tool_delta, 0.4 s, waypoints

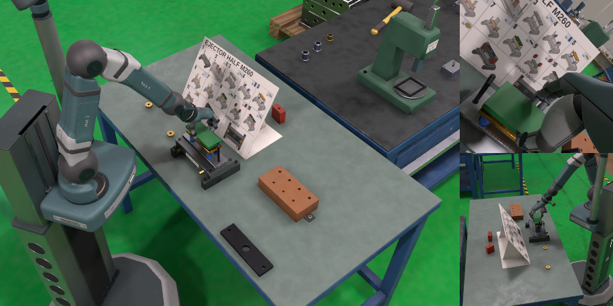R -102 1254 1298, 1 100 1, 79 -2 61, 50, tips 16 15 124, 24 79 126, 6 79 125. Base. Camera 1411, 0 72 69, 100 1 0

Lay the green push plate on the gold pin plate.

R499500508500500500485t502532492i499484497m500484496 B500500500
